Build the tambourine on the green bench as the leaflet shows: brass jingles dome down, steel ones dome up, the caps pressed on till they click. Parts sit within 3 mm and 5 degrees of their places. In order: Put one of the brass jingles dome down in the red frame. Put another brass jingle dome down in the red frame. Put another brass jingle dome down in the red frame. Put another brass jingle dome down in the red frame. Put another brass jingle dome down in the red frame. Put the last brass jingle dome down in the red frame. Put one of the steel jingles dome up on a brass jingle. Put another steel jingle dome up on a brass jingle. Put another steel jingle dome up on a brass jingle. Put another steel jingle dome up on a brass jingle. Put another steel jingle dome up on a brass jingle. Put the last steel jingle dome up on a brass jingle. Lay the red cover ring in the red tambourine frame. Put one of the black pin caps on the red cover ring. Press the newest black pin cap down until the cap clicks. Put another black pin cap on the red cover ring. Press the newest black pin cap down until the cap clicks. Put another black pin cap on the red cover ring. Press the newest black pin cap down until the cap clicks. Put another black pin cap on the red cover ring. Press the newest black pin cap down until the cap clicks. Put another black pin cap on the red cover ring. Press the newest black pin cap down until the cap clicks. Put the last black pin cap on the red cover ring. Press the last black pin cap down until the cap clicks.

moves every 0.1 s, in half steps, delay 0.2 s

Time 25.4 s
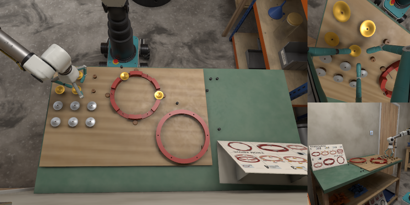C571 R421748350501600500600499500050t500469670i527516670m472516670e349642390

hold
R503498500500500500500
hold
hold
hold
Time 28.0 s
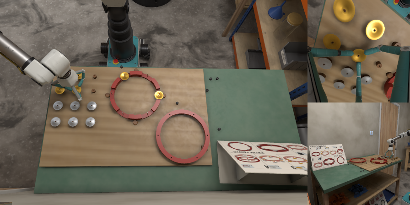C571 R419754350500600500600500500035t500477666i522512667m479512667e348645390

R527426489t500503499i494497498m506497498
R557442475
R584464461e568480448
R611486450
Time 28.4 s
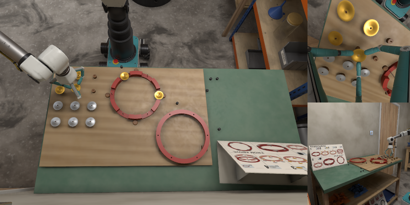C571 R422744348501600500600499500035t500477666i522512667m479512667e350641390

R625496441
R631502439
R634504436
R634504436
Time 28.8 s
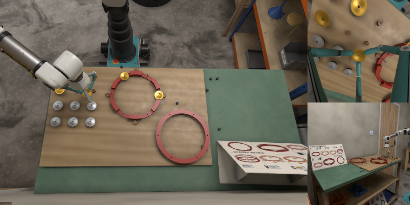C571 R438742340500600501600500500035t500477666i522512668m479512667e362639381

R633504439
R632504441
R627502441
R606502451
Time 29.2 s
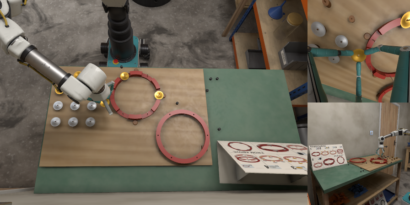C571 R459743329500600501600500500035t500477666i522512668m479512667e382642370

R581500463
R548498480
hold
hold
